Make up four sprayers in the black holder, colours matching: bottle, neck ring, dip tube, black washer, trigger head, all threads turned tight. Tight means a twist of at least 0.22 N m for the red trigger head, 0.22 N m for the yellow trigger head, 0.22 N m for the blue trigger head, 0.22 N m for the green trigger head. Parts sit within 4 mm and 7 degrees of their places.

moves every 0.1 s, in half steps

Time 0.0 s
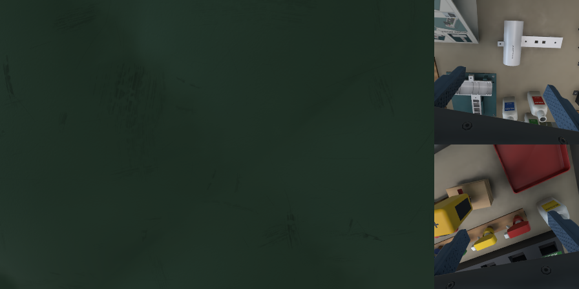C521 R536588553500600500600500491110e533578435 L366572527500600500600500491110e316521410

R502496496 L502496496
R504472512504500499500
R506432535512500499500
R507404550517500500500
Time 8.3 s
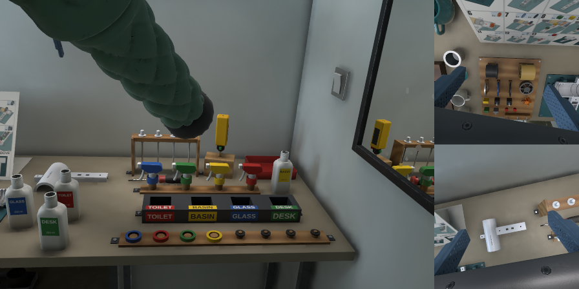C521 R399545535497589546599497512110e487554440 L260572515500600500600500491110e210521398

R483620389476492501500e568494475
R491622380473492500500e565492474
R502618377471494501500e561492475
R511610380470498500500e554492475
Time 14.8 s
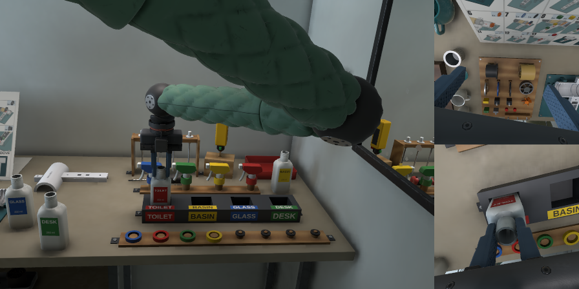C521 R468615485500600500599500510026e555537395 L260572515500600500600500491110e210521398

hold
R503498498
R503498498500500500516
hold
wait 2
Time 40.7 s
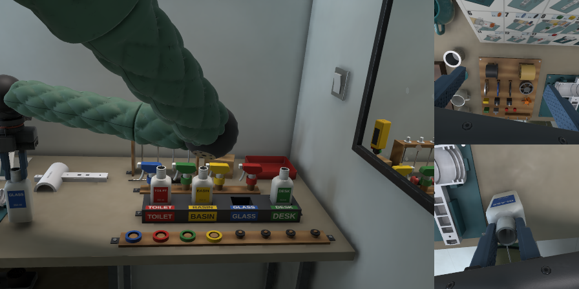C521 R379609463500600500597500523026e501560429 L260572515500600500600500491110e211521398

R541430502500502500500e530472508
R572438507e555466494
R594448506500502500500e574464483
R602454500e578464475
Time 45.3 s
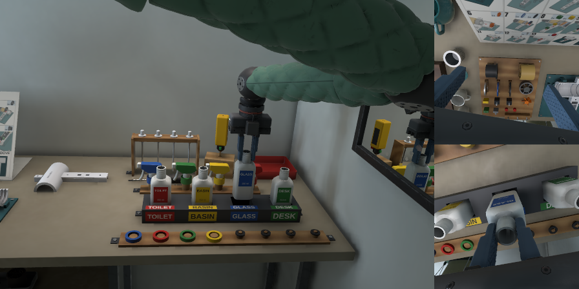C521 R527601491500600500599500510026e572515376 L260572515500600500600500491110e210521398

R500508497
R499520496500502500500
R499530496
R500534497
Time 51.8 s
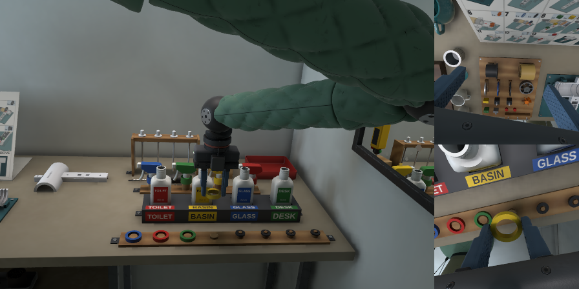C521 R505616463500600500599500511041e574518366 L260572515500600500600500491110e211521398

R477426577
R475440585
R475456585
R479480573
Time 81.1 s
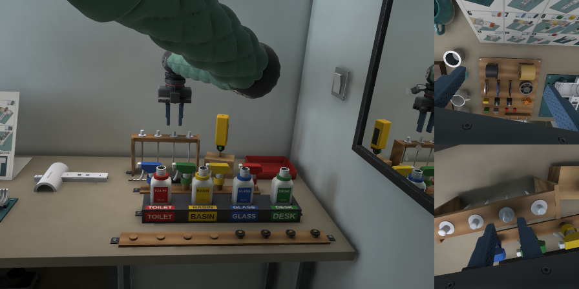C521 R469600556500600500600500510030e520529439 L260572515500600500600500491110e210521397

hold
hold
hold
R502510499
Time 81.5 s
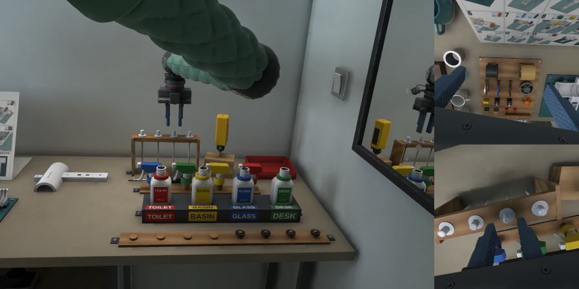C521 R469600556500600500600500510030e520529439 L260572515500600500600500491110e210521397

R502524499
R500534497
R502534496
R502524496
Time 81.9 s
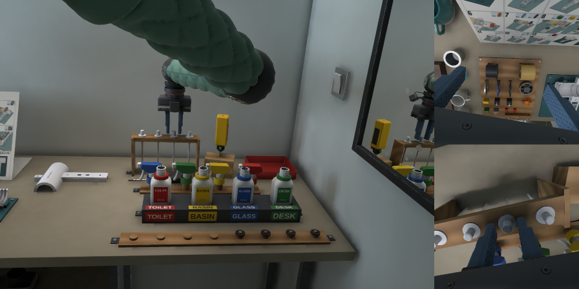C521 R469608556500600500599500510030e518532439 L260572515500600500600500491110e210521397

R502512496
hold
hold
R502496499500500500470
hold
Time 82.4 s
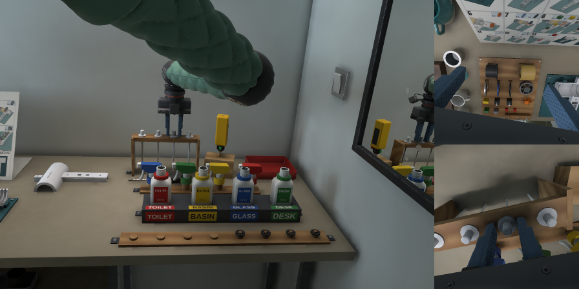C521 R469609556500600500599500510030e517533439 L260572515500600500600500491110e210521397

hold
hold
hold
hold
R502494496
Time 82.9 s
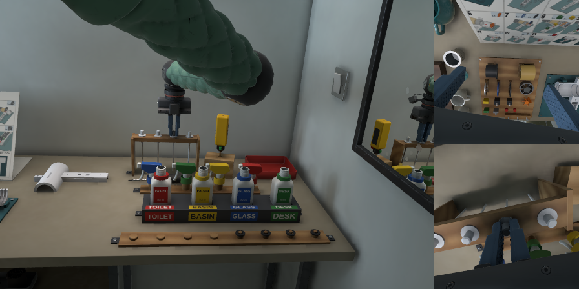C521 R469609556500600500599500510011e517533439 L260572515500600500600500491110e210521397

R502480496
R503460498e492482516
R502432499e497470517
R500406497e500464517
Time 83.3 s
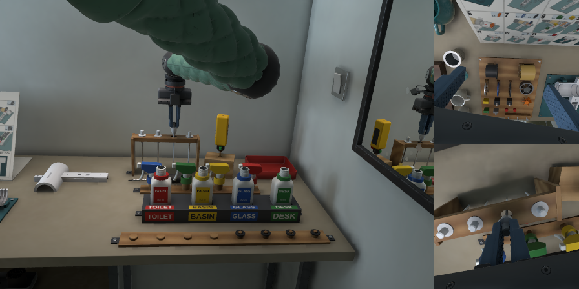C521 R469601556500600500600500510011e520529439 L260572515500600500600500491110e210521397

R500392497e500460520
R502392496
R502398499
R502418493
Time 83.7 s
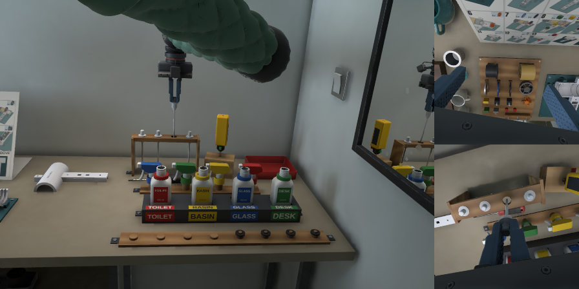C521 R469576556500600500599500510011e524520440 L260572515500600500600500491110e210521397

R513436473
R523456446
R534468421e554492458
R539478404
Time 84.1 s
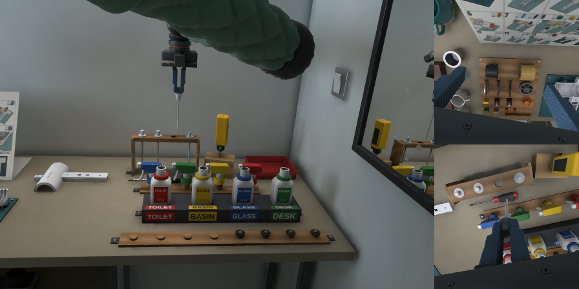C521 R474567543501600501599499510011e534517433 L260572515500600500600500491110e210521397

R545482395
R543488396
R541492398
R541494398
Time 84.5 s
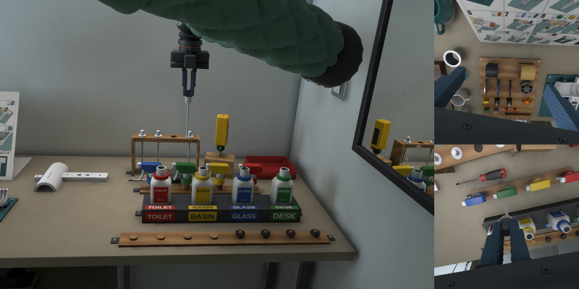C521 R484564521500600501599500510011e551516416 L260572515500600500600500491110e210521397

R542496395e554490428
R544498394e555484423
R542504395
R541508400
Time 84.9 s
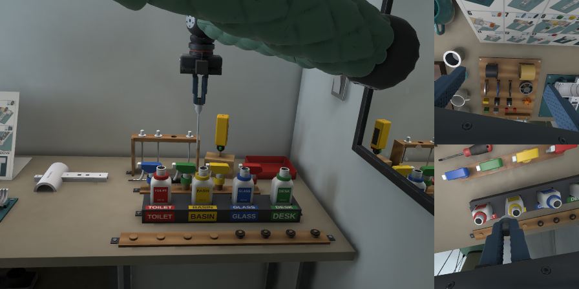C521 R491565501500600501599500510011e564513397 L260572515500600500600500491110e210521397

R534514418
R525518442
R514520468
R505516489
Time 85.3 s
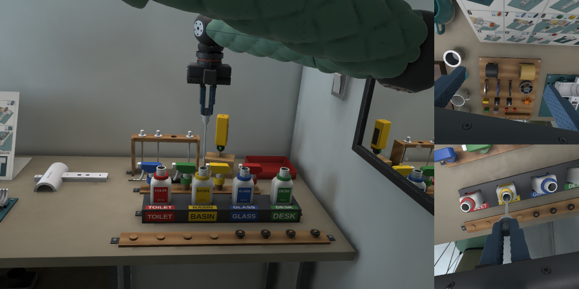C521 R497569488500600500599500510011e570511385 L260572515500600500600500491110e211521398

R500510497
R502504499
R500500497
hold
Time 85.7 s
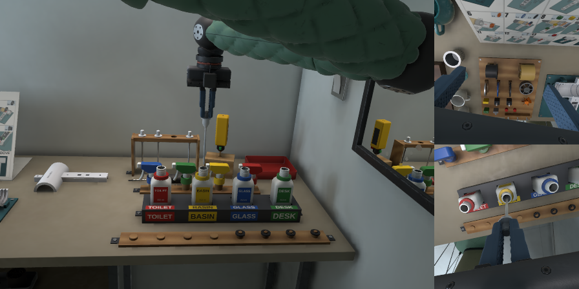C521 R497570488500600500600500510011e570511384 L260572515500600500600500491110e211521398

hold
hold
R502516499
R502538499
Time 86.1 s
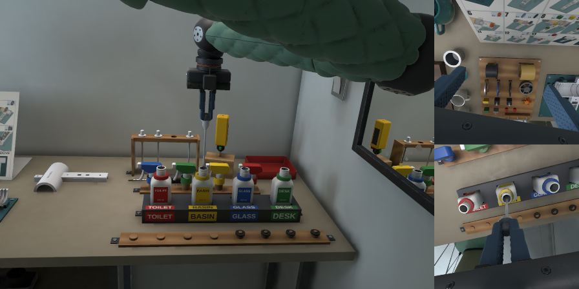C521 R497573488500600500599500510011e570512384 L260572515500600500600500491110e211521398

R502566499
R500588497e485532511
R500596497e484534512
R503590498
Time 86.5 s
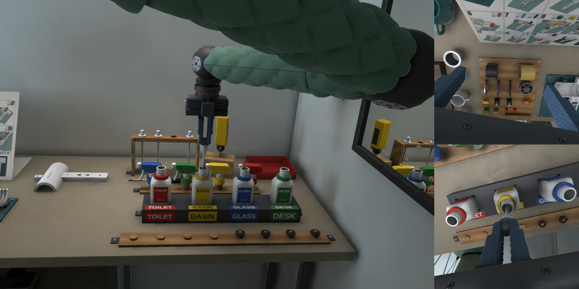C521 R497592488500600499599500510011e568517385 L260572515500600500600500491110e211521398

R502576496
R500560497
R500542497
R502528496
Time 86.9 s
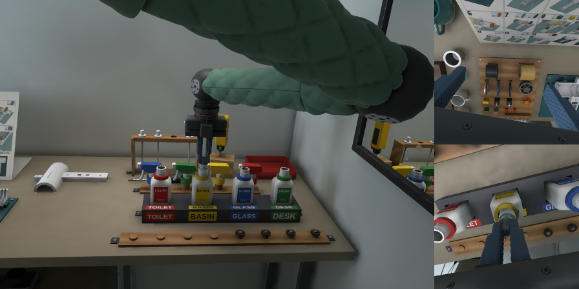C521 R497605488500600500599500510011e566523385 L260572515500600500600500491110e210521398

R502516496
R502510499500500500516
hold
hold
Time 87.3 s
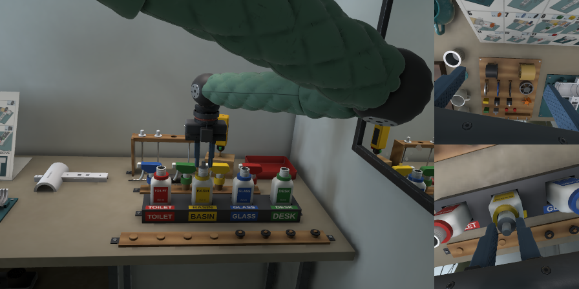C521 R497607488500600500599500510027e566524385 L260572515500600500600500491110e211521398

hold
R500498497
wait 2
R500482497
R500468500
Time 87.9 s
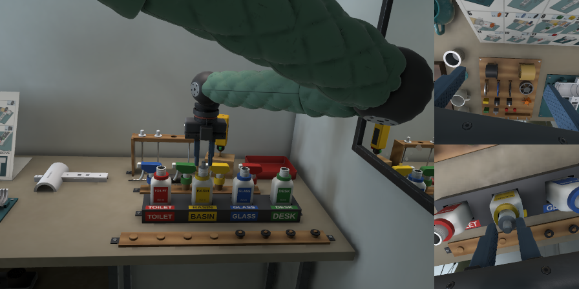C521 R497605488500600500599500510027e566524385 L260572515500600500600500491110e211521398

R493462510
R481464524500500500504
R460468547
R442474567e452520583
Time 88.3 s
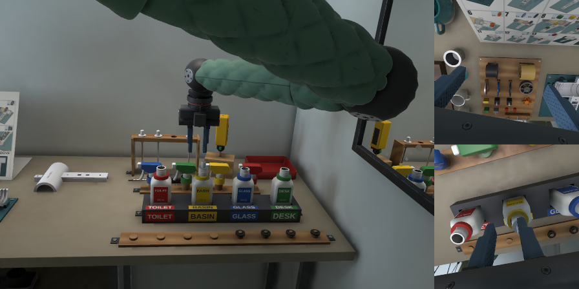C521 R490598496500600500599500510031e563524391 L260572515500600500600500491110e211521398

R435480577e443520591
R434484578
R434488576
R436490575
